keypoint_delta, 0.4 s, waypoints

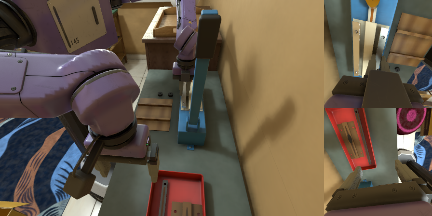R -81 328 170, 0 100 0, -99 0 12, 94. L 76 425 563, 0 100 0, -99 0 12, 15. Base. Camera 524, -3 67 74, 100 4 0

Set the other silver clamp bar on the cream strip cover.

R500500500 L499508500506499500494499501 B500500500
